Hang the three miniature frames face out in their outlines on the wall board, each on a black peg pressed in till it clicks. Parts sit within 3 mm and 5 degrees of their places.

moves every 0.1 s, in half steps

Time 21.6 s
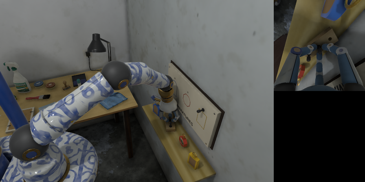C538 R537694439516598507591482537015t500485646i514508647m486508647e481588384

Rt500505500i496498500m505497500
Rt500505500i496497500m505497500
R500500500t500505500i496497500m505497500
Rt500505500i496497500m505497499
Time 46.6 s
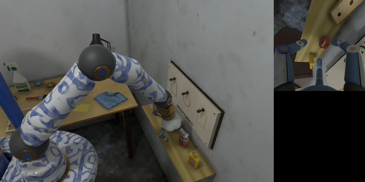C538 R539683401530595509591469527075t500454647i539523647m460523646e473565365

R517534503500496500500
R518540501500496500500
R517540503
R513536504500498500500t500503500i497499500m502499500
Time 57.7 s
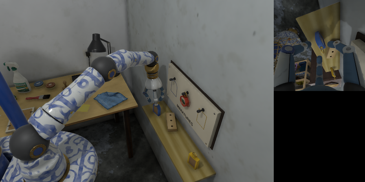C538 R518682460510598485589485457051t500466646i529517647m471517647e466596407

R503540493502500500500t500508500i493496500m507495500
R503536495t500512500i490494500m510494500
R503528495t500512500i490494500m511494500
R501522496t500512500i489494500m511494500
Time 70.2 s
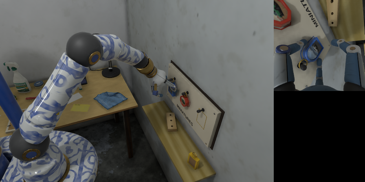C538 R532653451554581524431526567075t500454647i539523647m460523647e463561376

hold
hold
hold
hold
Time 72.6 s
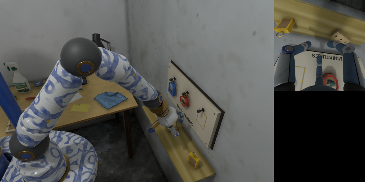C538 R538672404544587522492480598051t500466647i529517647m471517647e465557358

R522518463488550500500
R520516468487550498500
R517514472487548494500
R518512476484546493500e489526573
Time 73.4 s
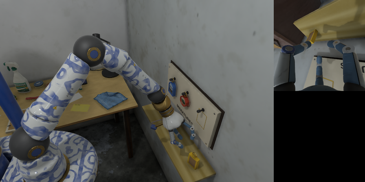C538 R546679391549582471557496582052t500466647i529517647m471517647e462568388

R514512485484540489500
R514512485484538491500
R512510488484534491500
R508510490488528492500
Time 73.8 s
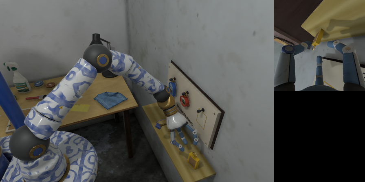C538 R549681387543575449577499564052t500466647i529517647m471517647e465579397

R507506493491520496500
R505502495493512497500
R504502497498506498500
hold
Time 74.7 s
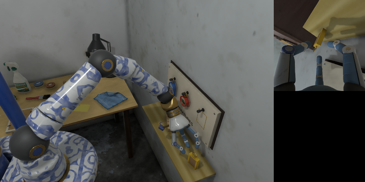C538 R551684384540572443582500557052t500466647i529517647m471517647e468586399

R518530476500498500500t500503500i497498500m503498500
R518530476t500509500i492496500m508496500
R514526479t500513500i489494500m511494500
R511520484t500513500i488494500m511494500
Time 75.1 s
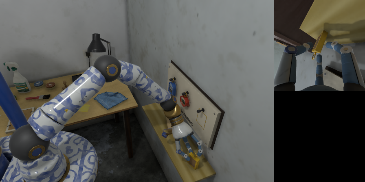C538 R555690379540572443581500558037t500474647i523513647m477514647e472590398

R510514488t500509500m508495500
R505508493t500504498i494496497m506496497
Rt500506496i492494495m509495495
Rt500508496i490493494m512493494
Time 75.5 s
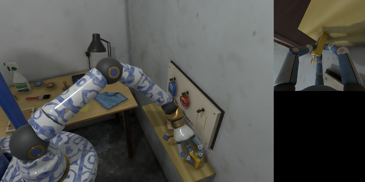C538 R556692378541572443581500558022t500481646i515510646m483510646e473592398

R500502498i492494496m510494496
Ri491494495m509494495
hold
R500500500i492494496
R498492500500496500500
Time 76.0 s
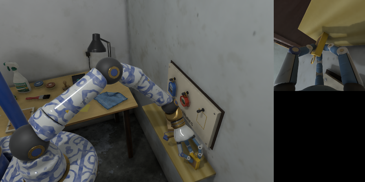C538 R556692378541572443581500558020t500481646i514509645m485509645e473592398

R498486502500492500500
R494486503500484500500
R491494504500474500500
R489496506500464500500
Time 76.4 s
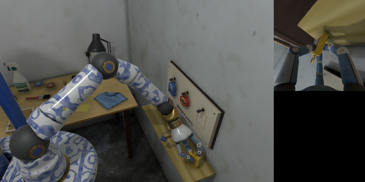C538 R555690379549572451571500571020t500481646i515509645m485509645e470587399

R487496508500458500500
R485498509500456500500
R485498507500454500500
R485500505500454500500
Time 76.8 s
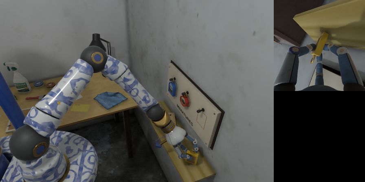C538 R552690381563572470543500590020t500481646i515509645m485509645e459585406

R483500507500456502500e407602603
R486494513500454500500e422616582
R490492512500452498500e450604550
R492494510500452498500e475580527
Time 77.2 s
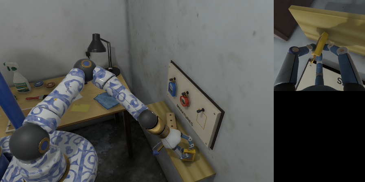C538 R549690383569572493509501600020t500481646i515509645m485509645e443607424

R489498508502454500500e498560511
R489502506502454500500e511546502
R491504506500454500500e525538493
R491502506500454500500e534530488
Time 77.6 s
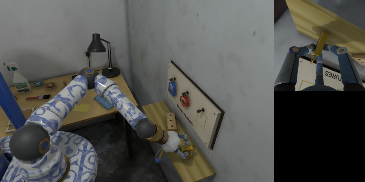C538 R546689386567572517475501597020t500481646i515509645m485509645e445618424

R489504504500454500500
R491504504500452502500
R491504504502454502500
R491504504502456502500e550518474
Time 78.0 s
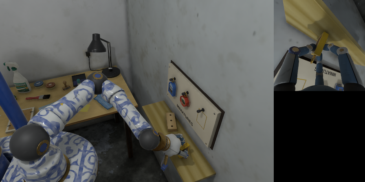C538 R543690388557572539443500582020t500481646i515509645m485509645e454622421

R492504503500458502500e546522473
R494504503500464502500e538516477
R494504501502472500500
R496508501502482500500
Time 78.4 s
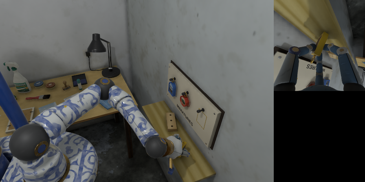C538 R542691389546572552425500566020t500481646i515509645m485509645e461625416

R498514500500492502500t500506498i494496497m506496497
R500512500t500502499i498499499m502499499
R500506500500498500500t500499500i501500500m499500500
Ri501501500m499500500
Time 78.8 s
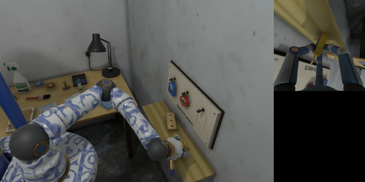C538 R542692389544572554423500563023t500480646i515510646m483510646e463627415

Rt500498500i502501500m499501500
R500502500500502500500t500498500i503501500m499501500
Rt500494500i507503500m495503500
Rt500489500i512506501m489506501
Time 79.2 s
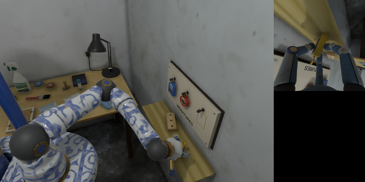C538 R542693389544572554423500564031t500475646i520512645m480512646e463627415

Rt500489500
Rt500493500i507504501
Ri504502500m496502500
R500498498
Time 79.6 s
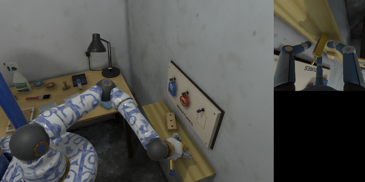C538 R542693389545572553423500564050t500466646i528517646m471517646e463627415

R495490493
R487478484t500497500i503501500m497501500
R479464475t500491500i507504500m493504500
R475458474498504502500t500490500i508505500m492505500e495482505
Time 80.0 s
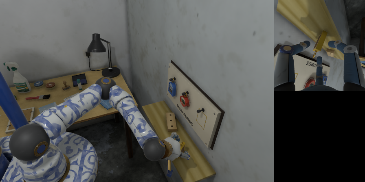C538 R538687385545572553424500565061t500461647i533519646m467519646e463624415

R480470491497516505500t500493500e471484520
R488486510493528507500e449482532
R491492520492534510500e439480534
R492494522491534508500e431484535
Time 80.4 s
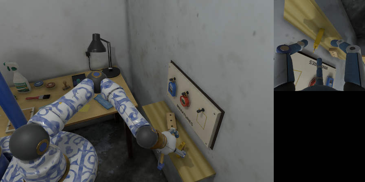C538 R535684386550577539439500579071t500456646i537522646m463522646e454620420

R492496522491536506500e429488532
R494496523491536504500e426490530
R494496521488536500500e427496524
R493498520486534499500e425498522
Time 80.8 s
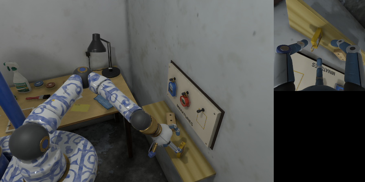C538 R534683390556581518462506592071t500456646i537522646m463522646e438618427

R494498521486534499500e430502517
R496498521485536497500
R495498517485534495500
R495498517485534495500e450502507
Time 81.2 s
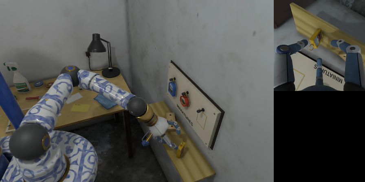C538 R533683394560580494487517598071t500456646i537522646m463522646e424618430

R495498519485534495500
R495500519484532493500
R495500519484532493500e472548503
R497498517484532493500e480568500
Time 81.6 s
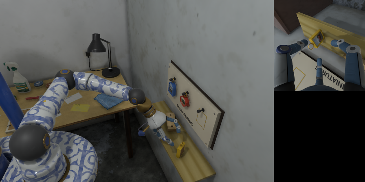C538 R532683397559575470512529595071t500456646i537522646m463522646e417623430

R498496513487528494500
R498500509489522496500
R497502507493516495500
R499500504495510497500
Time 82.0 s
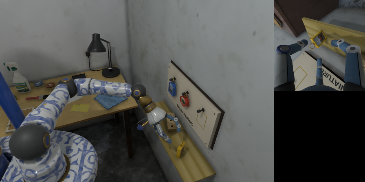C538 R531682399556570455527535589071t500456646i537522646m463522646e416634430

R498500502498506498500
R500500500
hold
hold
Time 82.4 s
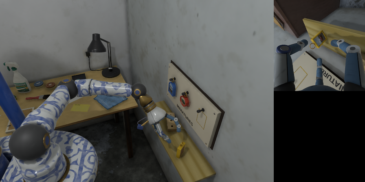C538 R531682399555569454529536589071t500456646i537522646m463522646e416635430

R507508493500496500500
R516520487500492500500
R525530479500490502500
R528534474500490502500
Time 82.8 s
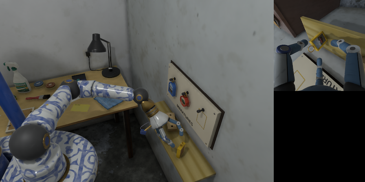C538 R535687395557570457524536590071t500456646i537522646m463522646e419636429

R529532478500494500500
R525528481t500503500i498498500m502498500
R517524485500498500500t500508500i493496500m507496500
R514516489t500512500i490494500m510494500
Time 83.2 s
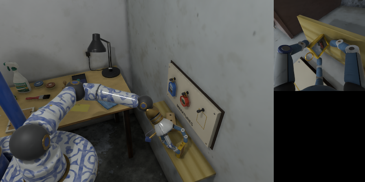C538 R540693392558570458522536591062t500461647i534520646m466520646e424637429

R509508494t500502500i498499500m502499500
Rt500503499i496497499m505497499
Rt500503499i497498499
Ri496497499m505497499
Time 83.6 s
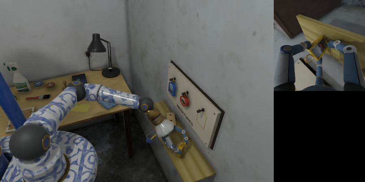C538 R541694391559570459521536591053t500465646i529517646m470518646e425638428

hold
Rt500503500
R500498500
R498488500
R496472499
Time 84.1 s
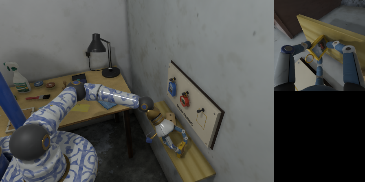C538 R541693391559570459521536591051t500465647i527515645m471518646e425637429

R498456498494494501500
R502446500490486502500
R506436499486478501500m502496499
R508432499482474501500
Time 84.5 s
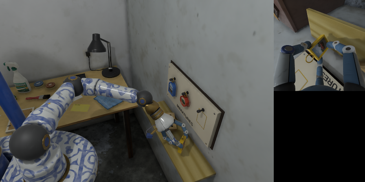C538 R541682391562568460512542590051t500465647i527515645m471518646e423630430

R508432499484470503500e491448504
R508438499490466502500e494432501
R506444497498464502500e499414496
R505448493500464502500e506410491
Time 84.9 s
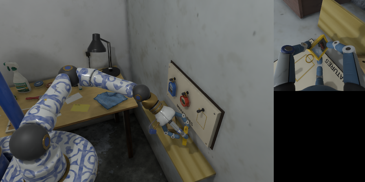C538 R543668392570566473488548587051t500465647i527515645m471518646e422615430

R505452493502466502500
R505456495505466503500
R506458497507464503500
R508460497507464503500
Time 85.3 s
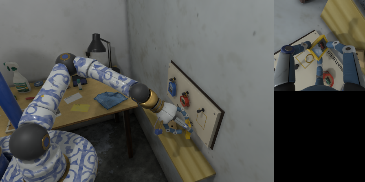C538 R545658391573568495465544583051t500465647i527515645m471518646e426600427

R506460497507464503500
R505464495509466504500t500503499m502495500
R506470497509470502500e539470479
R506476497506476501500e531478482
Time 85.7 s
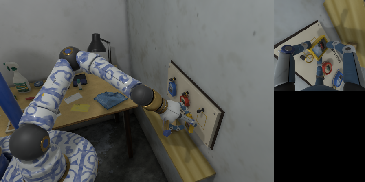C538 R546650391570569517444538574051t500465646i527515645m470518647e434592422

R502482500504484501500e522482486
R500488500502490502500
R500494500502494502500
hold
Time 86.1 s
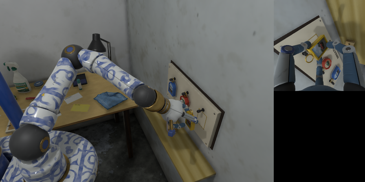C538 R546647392568569525438536569051t500465646i527515645m470518647e437589420

hold
hold
R509504502498498502500
R519506505499494504500
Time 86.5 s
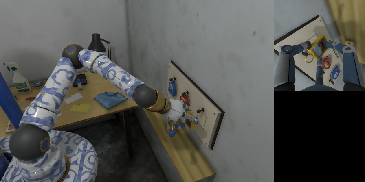C538 R547648392567570525437536569051t500465646i527515645m470518647e438589419

R524506508501494504500
R524504510500496502500
R524502510
R524500510500498500500
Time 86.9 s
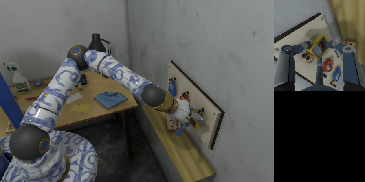C538 R552649394564571528434534566051t500465646i527515645m470518647e444590418

R524500508
R520502507500500500500e514512499
R511502504
R504504501
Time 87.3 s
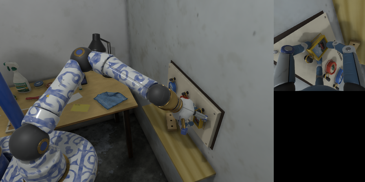C538 R556649395564571528433534566050t500467646i527515645m469518647e446591417

R502506502
R502506502
R502506502
R502506502t500501500m503497499
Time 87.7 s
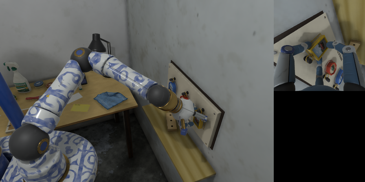C538 R556650395565571528434535566051t500467646i527515645m469518647e446592418

R502506502t500501500m501499500
R500508502t500499500m499500500
R500508500t500498500i501501500m499500500
R500508500t500497500i502501500m499501500
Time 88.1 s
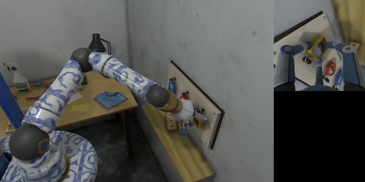C538 R556650395565571528434535566052t500466646i527515645m467518647e446592418

R500508500t500497500i503502500m498502500
R500506500t500493501i507504501m495503500
R500504500t500490501i508505501m495503500
R500504498t500488501i507504501
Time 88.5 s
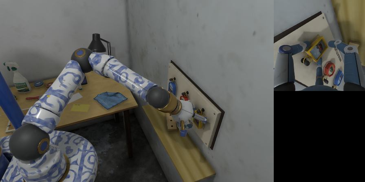C538 R555652395564571528433534566062t500463645i533519646m464521647e446592418

Rt500488501
Rt500489501i502502500
Rt500489501
Rt500489501i501501500
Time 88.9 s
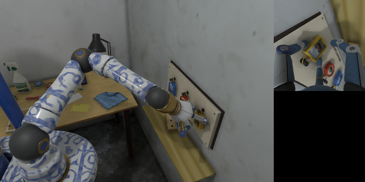C538 R555652395564571528433534566070t500458645i537522646m462522647e446592418

Rt500489502m500500499
R502498500
R493498495
R480498490
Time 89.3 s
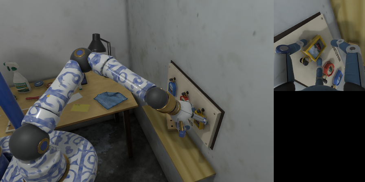C538 R554652395565571528434534566074t500451647i537522646m462522646e445592418

R458496483
R441492478t500506499e463488509
R426490473t500508499e455486508
R419490470t500508499e450478505
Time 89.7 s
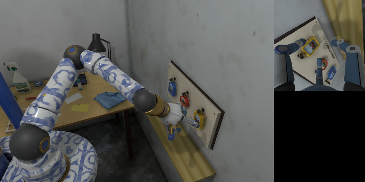C538 R542651390565571528433535566074t500452647i538522646m462522646e438589420

R426490473t500504500e454478503
R439492477e462484503
R454496484
R470498489
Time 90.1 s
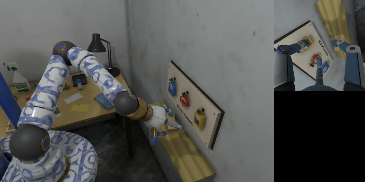C538 R528649385565571528433535566071t500456647i538522646m462522646e429585420

R485498495
hold
R500500500
hold
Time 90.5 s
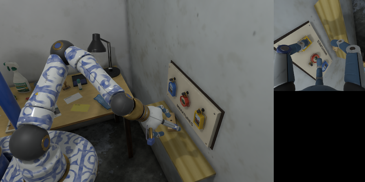C538 R526649384564571528433534566071t500456647i538522646m462522646e428585420

hold
hold
hold
hold
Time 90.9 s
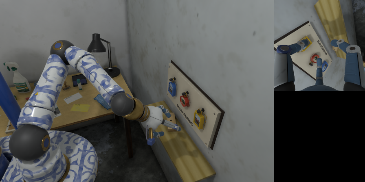C538 R526649384564571528433534566071t500456647i538522646m462522646e428585420

hold
hold
hold
hold
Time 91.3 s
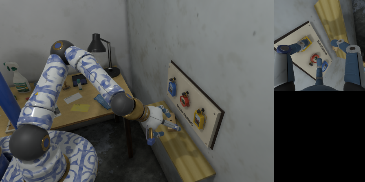C538 R526649384564571528433534566071t500456647i538522646m462522646e428585420

done
